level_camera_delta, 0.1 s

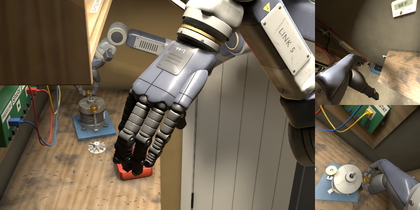R -245 703 1373, 1 100 0, -100 1 -3, 17, tips 15 30 124, 23 62 125, 7 63 126, -10 40 62, -21 39 56. L -7 325 497, -7 100 6, 66 1 75, 96, tips 15 12 123, 21 -106 124, 4 -106 125, -13 -107 122, -28 -104 102. Base. Camera 1678, 0 48 88, 100 0 0

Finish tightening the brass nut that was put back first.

R499500499500515500484t500514496i499496498m499492497r500500498l501501498 L500500500500500500500 B500500500
